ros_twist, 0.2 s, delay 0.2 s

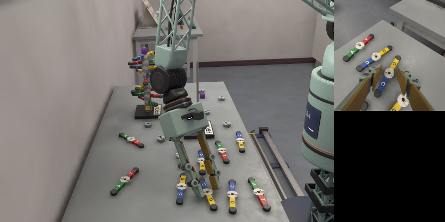R 577 335 33, -29 47 -83, 85 53 0, 50. Camera 679 1141 645, 1 -91 -41, -100 1 -4

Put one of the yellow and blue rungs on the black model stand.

twist: {linear: {x: 0.000, y: 0.000, z: 0.000}, angular: {x: 0.01, y: 0.01, z: 0.00}}
gripper: {position: 0.020}
